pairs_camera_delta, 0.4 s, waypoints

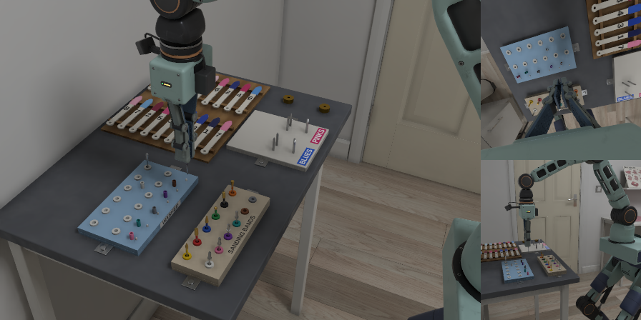R -95 -19 946, -3 79 62, 42 -55 72, 3. Base. Camera 686, 2 -79 -61

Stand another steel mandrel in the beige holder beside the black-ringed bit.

position x=+79 y=+29 z=-23 rotation rx=-0.2 ry=+0.3 rz=-0.4 grip=-3
